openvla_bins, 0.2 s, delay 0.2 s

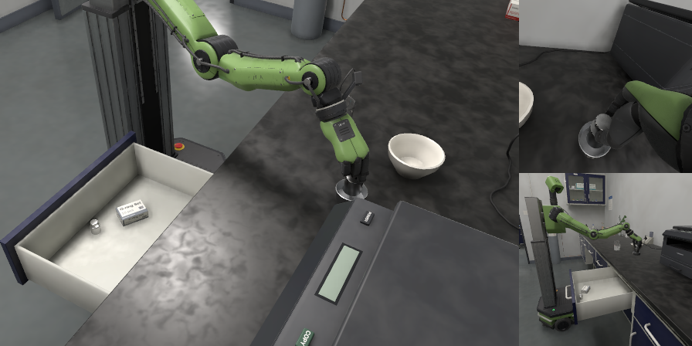R 205 0 1059, 18 67 72, 34 65 -68, 11, tips 16 29 125, 15 67 126, 7 45 63, -10 43 56. Camera 981, 7 -74 -67

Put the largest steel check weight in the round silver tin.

128 131 131 128 128 128 0 126 119 133 126 136 133 128 128 130 128 127 130
